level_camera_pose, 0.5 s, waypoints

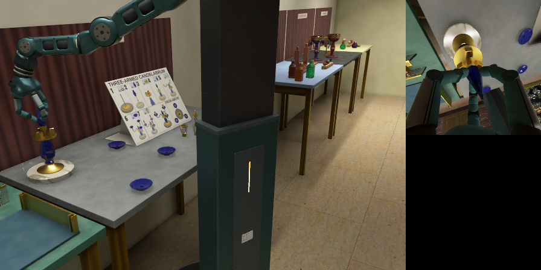R -579 363 1185, 23 97 9, 92 -25 29, 22, tips 0 -18 149, 18 10 149, -16 9 148. Base. Camera 587, -1 35 94, 100 2 0
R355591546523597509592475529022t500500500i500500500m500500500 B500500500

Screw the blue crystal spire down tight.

R355595547525597502596474507006t500524484i464479471m533481474
